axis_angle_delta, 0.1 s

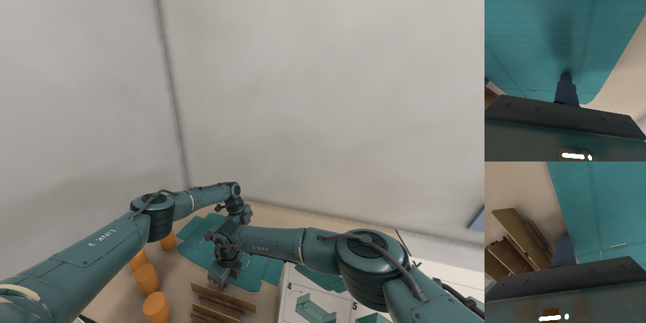R 409 167 864, -1 8 -100, 97 -25 -3, 0. L 582 149 866, -12 -31 -94, 92 -39 1, 0. Base. Head 16 27. Camera 114 26 1447, 86 25 -45, 28 -96 0

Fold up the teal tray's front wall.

right position: 0.6 -0.2 0.5; rotation: 0.48 -0.63 0.61 7.8
left position: -0.4 0.1 -1.4; rotation: 0.57 0.82 -0.02 0.9
base: 0.0 0.0 0.0
